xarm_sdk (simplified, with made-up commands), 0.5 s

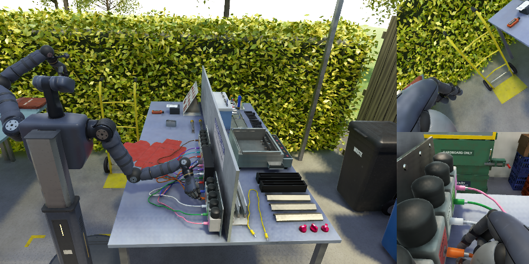R -51 -752 69, -14 -56 -82, -97 25 0, 0, tips 9 38 122, 16 59 126, 7 44 65, -10 41 57, -21 40 52. L 530 147 588, 0 0 -100, -100 0 0, 96, tips 15 12 123, 21 -106 124, 4 -106 125, -13 -107 122, -28 -104 102. Base. Camera -1210 -628 1081, 89 -7 -45, -6 -100 4
right.set_servo_cartesian([-50.9, -751.7, 69.1, -179.9, -35.0, -104.4])
right.set_gripper_position(0)
right.move_thumb(9.3, 37.7, 122.1)
right.move_index(15.6, 59.1, 125.7)
right.move_middle(6.8, 44.1, 65.4)
right.move_ring(-9.8, 41.2, 57.2)
right.move_little(-21.2, 40.0, 52.2)
left.set_servo_cartesian([529.8, 147.4, 588.1, 180.0, -0.2, -90.0])
left.set_gripper_position(850)
left.move_thumb(15.1, 12.0, 123.1)
left.move_index(21.1, -105.7, 124.2)
left.move_middle(4.0, -106.2, 125.3)
left.move_ring(-12.5, -106.9, 121.5)
left.move_little(-28.1, -104.4, 102.2)
base.move(0.0, 0.0, 0.0)

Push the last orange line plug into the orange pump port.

right.set_servo_cartesian([-42.9, -770.2, 69.4, -179.7, -35.5, -105.2])
right.move_thumb(18.4, 66.5, 109.4)
right.move_index(22.4, 24.5, 107.2)
right.move_middle(6.8, 44.6, 62.9)
right.move_ring(-10.8, 42.8, 55.7)
right.move_little(-21.3, 41.1, 51.1)
left.set_servo_cartesian([530.4, 143.3, 588.4, 180.0, 0.0, -90.0])
